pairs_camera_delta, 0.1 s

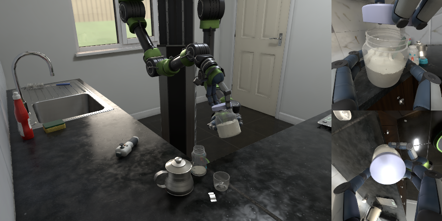R 218 -22 947, 29 95 12, -34 -2 94, 68, tips 0 -41 145, 12 44 147, -12 43 146. L 239 57 960, -5 19 -98, -95 28 11, 76, tips 0 44 145, 12 -50 147, -12 -49 147. Camera 516, -4 -93 -36

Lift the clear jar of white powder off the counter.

R: position x=+1 y=+1 z=+1 grip=-15 thumb thumb_x=+0 thumb_y=+35 thumb_z=-10 index index_x=+0 index_y=-30 index_z=-6 middle middle_x=+0 middle_y=-30 middle_z=-6 | L: position x=+0 y=+0 z=+0 rotation rx=-0.1 ry=+0.1 rz=+0.0 grip=-15 thumb thumb_x=+0 thumb_y=-34 thumb_z=-8 index index_x=+0 index_y=+31 index_z=-4 middle middle_x=+0 middle_y=+31 middle_z=-4
